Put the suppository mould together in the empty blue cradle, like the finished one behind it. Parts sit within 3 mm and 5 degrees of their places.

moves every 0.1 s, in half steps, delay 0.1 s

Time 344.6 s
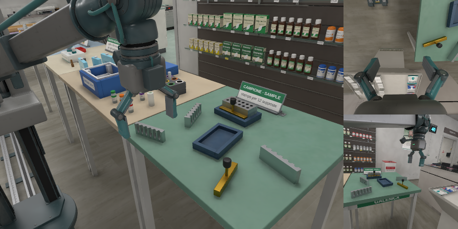C529 R487561349500600500580500560096e466511362

hold
B502500504
B508500515
B517500530
B525499544
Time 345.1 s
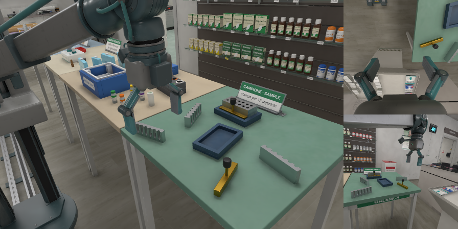C529 R492561354500600500578500563096e469511364

B532498556
B536497564
B539495569
B539493571
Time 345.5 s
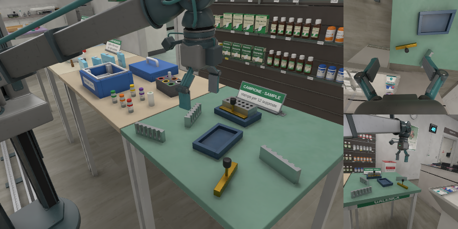C529 R518561379500600500566500575096e492511383

B538491570
B534490564
B529489556
B523490545
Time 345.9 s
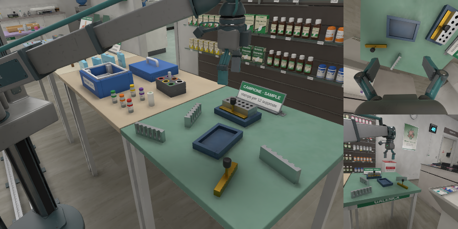C529 R540562411500600500549500587096e514511411

B516493532
B508496516
hold
hold
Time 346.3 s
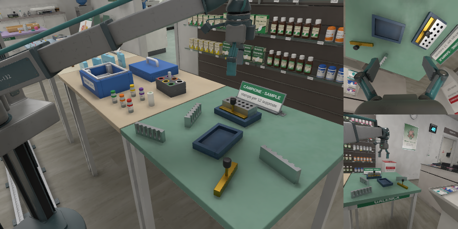C529 R546561424500600500541500591096e522512426

hold
hold
hold
R479510502500502500460
R456524503500504500460
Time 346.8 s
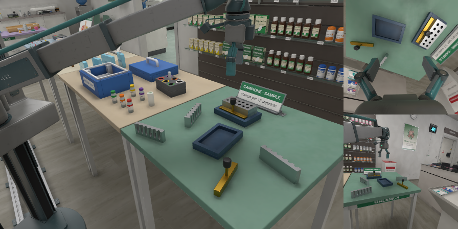C529 R545561424500600500542500591096e521511425

R423540504500506500460
R400552505500506500460
R387560507500508500460
R379562507500508500469
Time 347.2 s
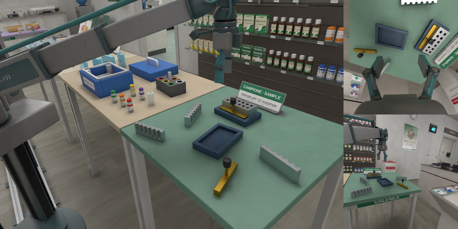C529 R535567425500600500544500590073e511517426

R379564507500508500500
R379564507500508500500
R379564507500508500500
R378564506500510500500
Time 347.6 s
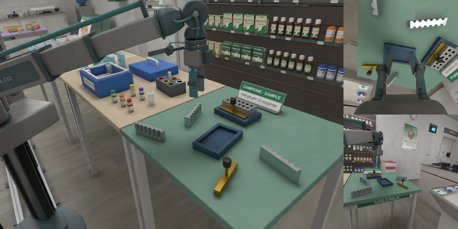C529 R514578426500600500548500588042e490527427

R378564506500510500500
R378564506500508500500
R379562507500508503500
R387560507500508503500
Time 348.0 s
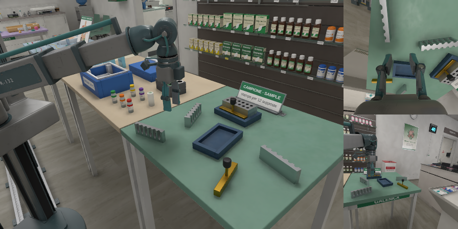C529 R493589427501600500553500585042e469537428

R409556507
R433548504500504500500
R463532503
R483516500500502500500
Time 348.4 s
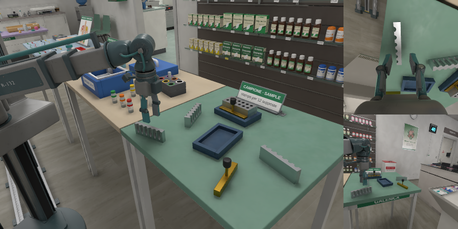C529 R477599428500600500556500583042e452546429

hold
R500502500
hold
hold
R500516500
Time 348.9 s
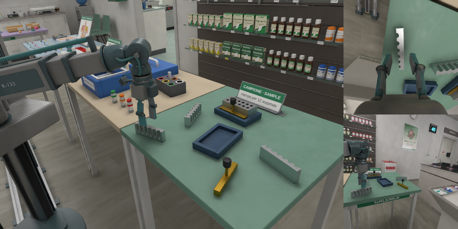C529 R475601428500600500557500582042e450548429

R500532500
R500546500
R500544500
R500532500
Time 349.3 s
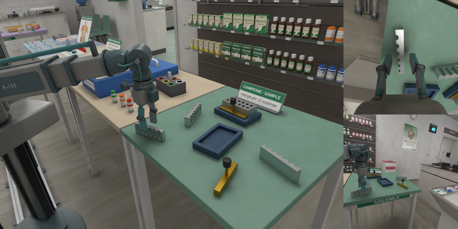C529 R475606428500600500557500582042e450552429

hold
hold
R500500500500500500460
R500500500500500500460
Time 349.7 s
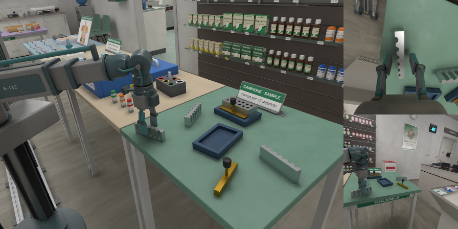C529 R475609428500600500557500582042e450555429

R500500500500500500460
R500500500500500500461
hold
hold
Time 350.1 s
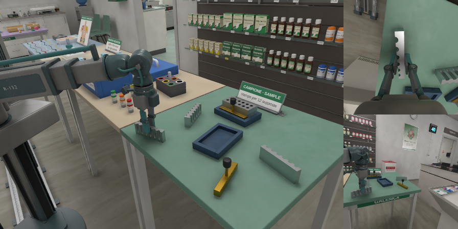C529 R475609428500600500557500582016e450555429

hold
hold
R500482500
R503466500500502500500
R515454496500512500500
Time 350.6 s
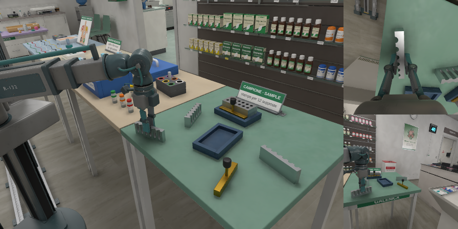C529 R475608428500600500557500582016e450555429

R530454489500524500500
R545466485500536500500
R554480482500542500500
R559490483500546500500
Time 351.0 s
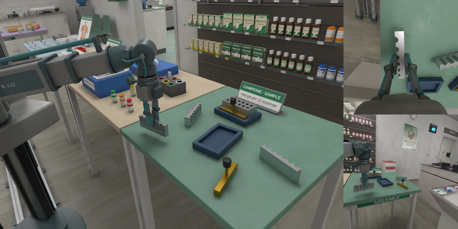C529 R480601426500600500568500573016e454549428

R562494483500546500500
R560494481500546500500
R560494481500546500500
R560496481498546499500
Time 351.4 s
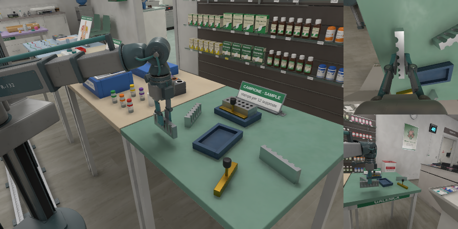C529 R490600423500600500586500552016e465547425

R560496481498546499500
R560496481498548499500
R560494481500548500500
R560494481501548498500
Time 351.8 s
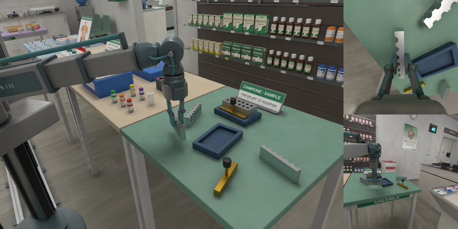C529 R501600420500600500597500526016e475547423

R560496481501546498500
R560496481500546500500
R560496481500546500500
R560496481500546500500
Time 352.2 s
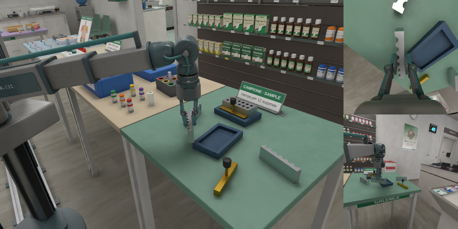C529 R511599417500600500600500498016e485546420

R560496481500546500500
R560498481500546500500
R560498481500546500500
R560498481498548499500
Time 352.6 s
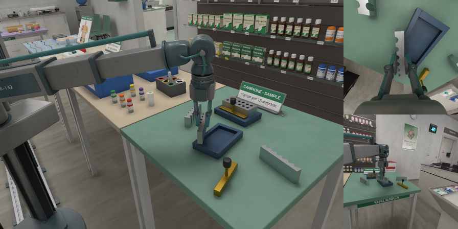C529 R521599414500600500596500471016e495545417

R558496480498548499500
R557496482500546500500
R554498482500542500500
R546502487501536498500
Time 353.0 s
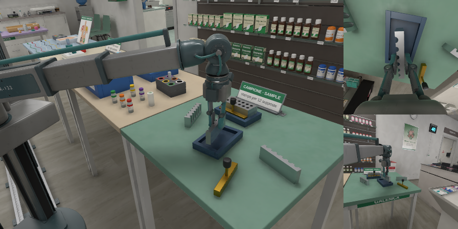C529 R531599411500600500584500446016e506545414

R537508490501528498500
hold
R510504497500508500500
hold
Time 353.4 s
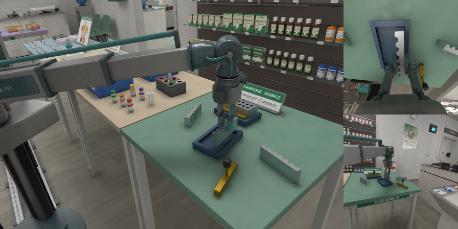C529 R537600409500600500575500434016e512546412

hold
hold
R499508502
R500516503
R502522501
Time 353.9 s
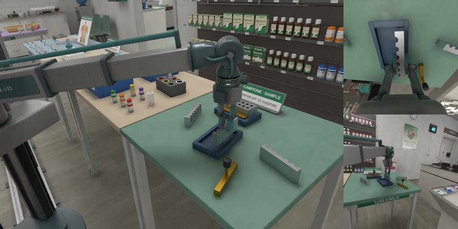C529 R537600409500600500574500433016e513546412

R503524500
R502522497
R504522498
R501516498
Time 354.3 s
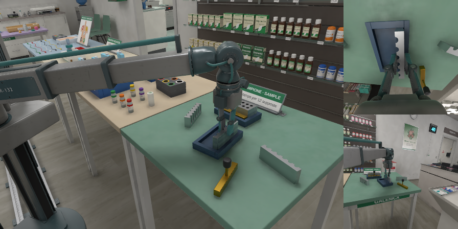C529 R538604409500600500574500433016e513550412

hold
R500500500
hold
hold
R500500500500500500514
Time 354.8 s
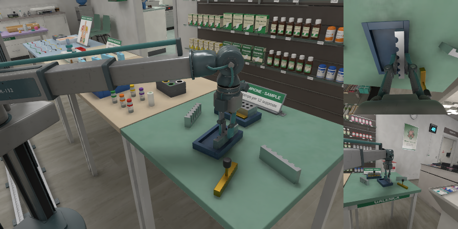C529 R538606409500600500574500433016e513552412

hold
hold
hold
hold
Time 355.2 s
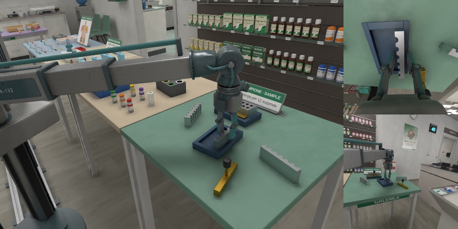C529 R538606408500600500574500433030e513552412

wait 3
R500478500
R498458503
R487450525500496500500
R476456551500490500500
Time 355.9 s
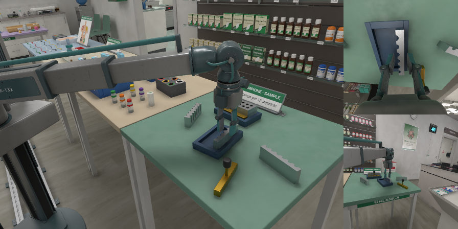C529 R538602409500600500574500433030e513549412

R463474579500486500500
R454488595500484500518
R448500603500482500500
R448502608500482500500
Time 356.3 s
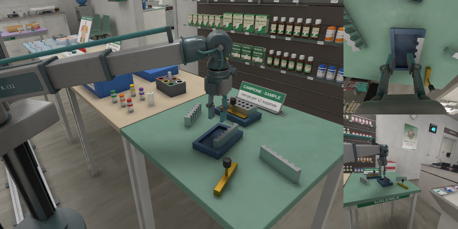C529 R531598422500600500579500439030e508544422

R448504608500480500500
R449504606500482500500
R450504602500482500500
R453504597502484501500
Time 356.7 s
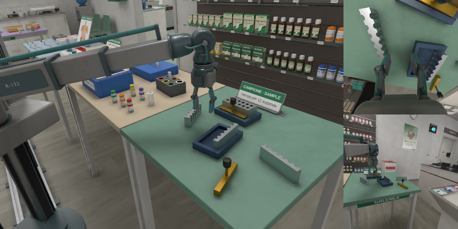C529 R522598440500600499586499448048e499545438

R461510578502486501500
R472516556502490501500
R484514533
hold
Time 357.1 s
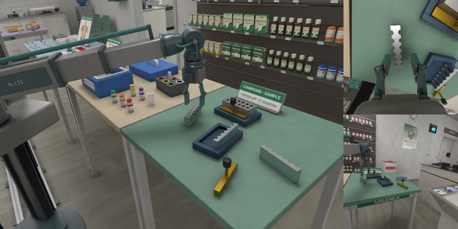C529 R516600453500600500589500455048e492546450

hold
hold
hold
R498518499
R498534499500498500500
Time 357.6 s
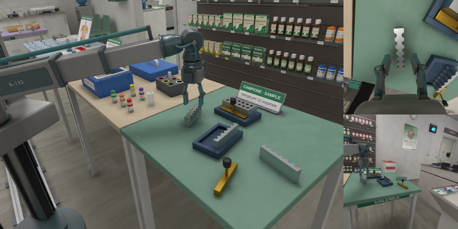C529 R515601454500600500590500456048e491547451

R498548499
R500546500
R500532500
hold
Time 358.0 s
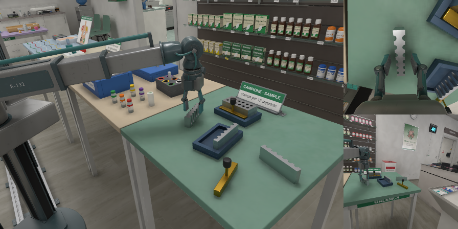C529 R515608454500600500590500456048e491553451

hold
R500500500500500500460
R500500500500500500460
R500500500500500500460
hold
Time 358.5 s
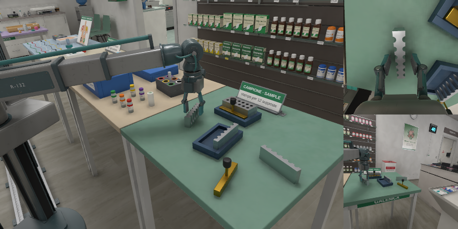C529 R515609454500600500590500456047e491554451

R500500500500500500462
hold
hold
hold
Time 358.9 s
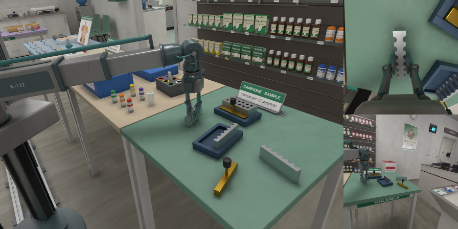C529 R515609454500600500590500456022e491555451

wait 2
R500482500
R501464496500502500500
R509448474500506500500
R520442448500510500500
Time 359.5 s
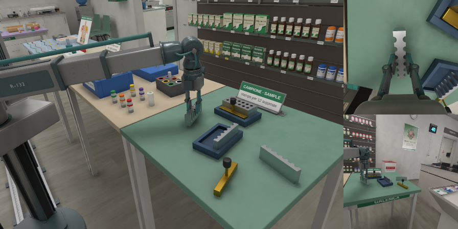C529 R515606454500600500590500456022e491553451

R534448418500516500500
R540458399500520500500
R543466388500522500500
R544470384500522500500
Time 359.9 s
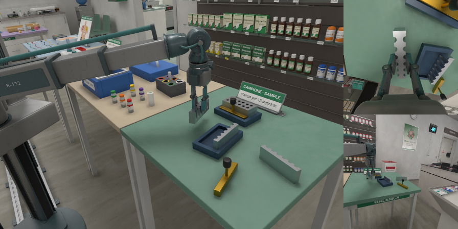C529 R521598440500600500585500448022e495545441

R544470387498522499500
R541472394498522499500
R534482411498518499500
R526492433500514500500
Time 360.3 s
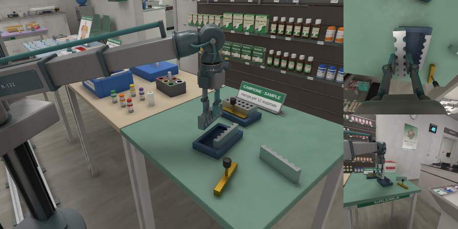C529 R528593421500600500578500437022e503541424

R513500460
R507500483
hold
hold
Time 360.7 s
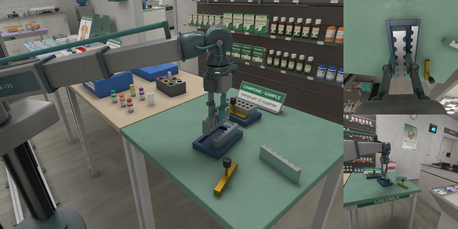C529 R531593414500600500575500433022e506540417

hold
R500516500
R499536502
R497548500
R500546500
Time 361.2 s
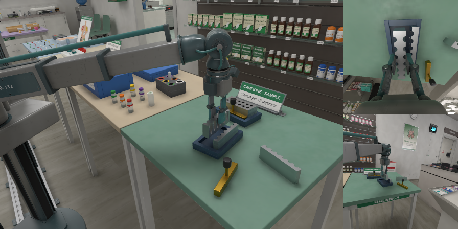C529 R531597414500600500575500434022e506542417

R500538500
R500530500
R500526500
R500522500
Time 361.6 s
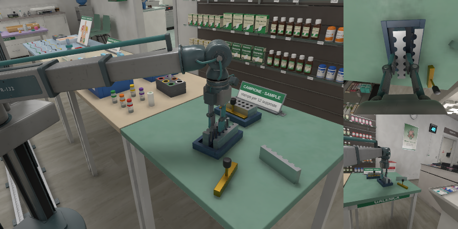C529 R531604414500600500575500434022e506549417

R500516500
hold
hold
hold
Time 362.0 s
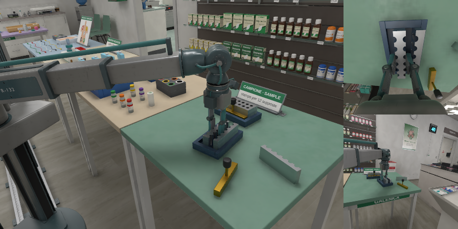C529 R531606414500600500575500434022e506552417

R500500500500500500510
R500500500500500500505
hold
hold
hold
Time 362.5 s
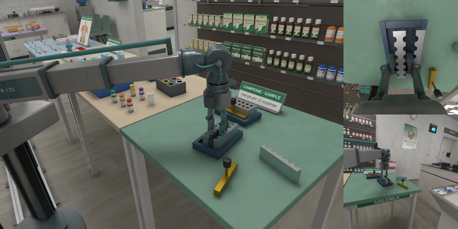C529 R531606414500600500575500434027e506552417

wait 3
R498478499
R501458498500498500500
R512448487500488500500
R527456473500476500500
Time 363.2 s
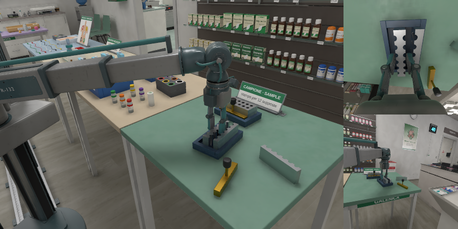C529 R531603414500600500575500434027e506549417

R542472459500464500500
R549488452500456500515
R552498448500452500500
R553502450500450500500
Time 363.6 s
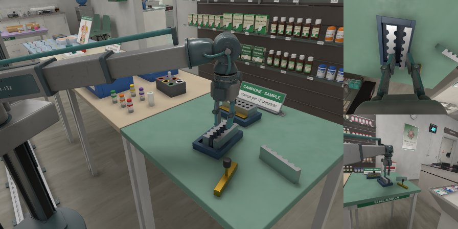C529 R537598408500600500586500448027e512544411

R553502447500452500500
R553502447500452500500
R553502447500452500500
R553502447500450500500
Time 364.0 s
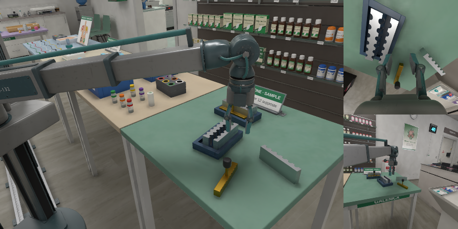C529 R546598399500600500597500475042e521544403

R553502447498450499500
R553502447498452499500
R553502450500452500500
R552502448500452500500
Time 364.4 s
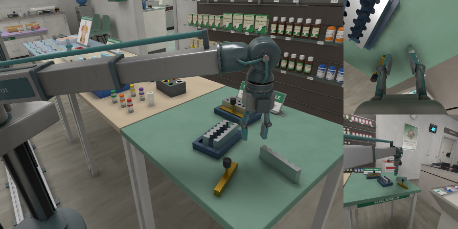C529 R555598390500600500600500504042e531544395

R552502448500452500500
R550504450500454500500
R542508459500462500500
R532514469500470500500
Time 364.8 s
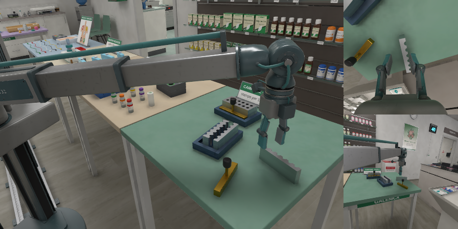C529 R564599382500600500595500532042e540545387

R518514481
hold
hold
hold
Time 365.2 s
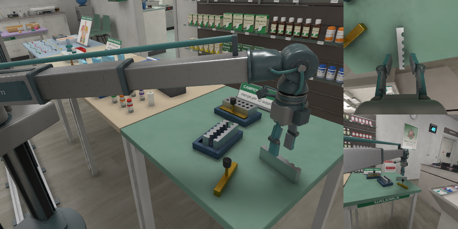C529 R568601378500600500590500544042e544546383

R499516502
R500534503500498500500
R500546503
R502546501
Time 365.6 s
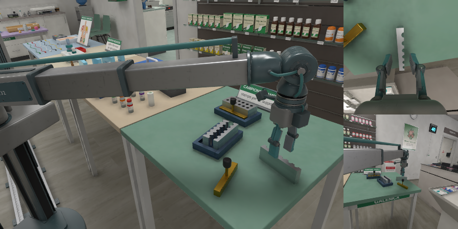C529 R568603378500600500590500544042e544548383

R500530500
R500516500
hold
R500502500500500500460
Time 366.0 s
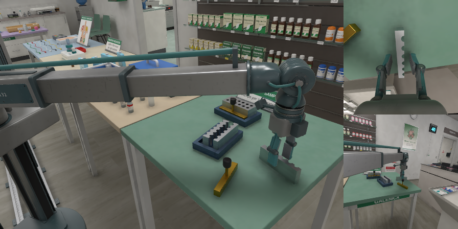C529 R568609378500600500589500545042e544554384

R500500500500500500460
R500500500500500500460
R500500500500500500460
hold
